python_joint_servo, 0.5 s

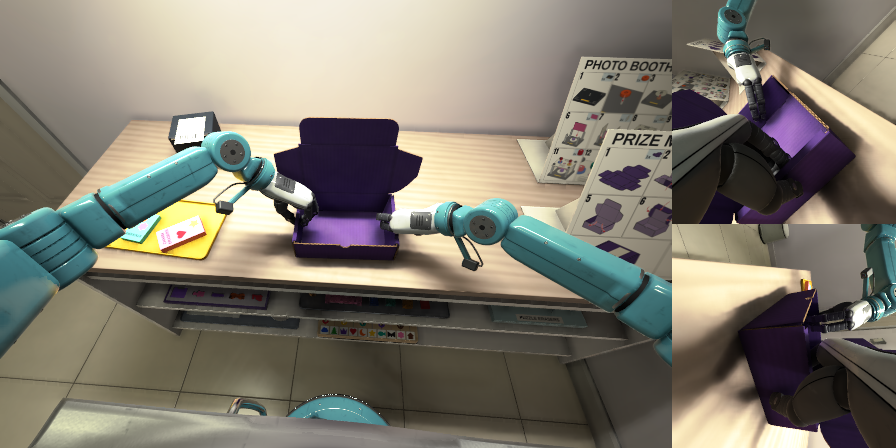R joints 51 40 -66 92 73 -28 -71, 548 -106 31, 61 12 -78, -8 99 9, 10, tips 19 50 121, 20 76 128, 4 73 129. L joints 60 34 -62 81 87 -62 -56, 522 119 51, 7 -1 -100, -4 100 -1, 3, tips 16 -36 123, 22 -54 125, 5 -54 124. Torso joints 278. Base. Head 5 54. Camera 151 5 563, 58 5 -81, 8 -100 0
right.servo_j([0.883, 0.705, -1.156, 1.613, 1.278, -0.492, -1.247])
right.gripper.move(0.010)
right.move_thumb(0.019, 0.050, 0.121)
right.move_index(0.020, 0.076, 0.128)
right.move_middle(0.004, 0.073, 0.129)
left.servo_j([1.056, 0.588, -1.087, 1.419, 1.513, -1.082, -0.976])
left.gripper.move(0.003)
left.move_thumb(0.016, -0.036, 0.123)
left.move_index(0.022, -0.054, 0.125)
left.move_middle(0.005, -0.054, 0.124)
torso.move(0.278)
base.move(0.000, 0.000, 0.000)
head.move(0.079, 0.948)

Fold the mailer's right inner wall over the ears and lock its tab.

right.servo_j([0.882, 0.708, -1.153, 1.586, 1.404, -0.476, -1.361])
right.gripper.move(0.000)
right.move_thumb(0.022, 0.085, 0.103)
right.move_index(0.020, 0.065, 0.124)
right.move_middle(0.005, 0.037, 0.117)
left.servo_j([1.047, 0.583, -1.094, 1.403, 1.512, -1.081, -0.989])
left.gripper.move(0.000)
left.move_thumb(0.022, -0.071, 0.105)
left.move_index(0.019, -0.030, 0.113)
left.move_middle(0.005, -0.042, 0.119)
head.move(0.078, 0.949)
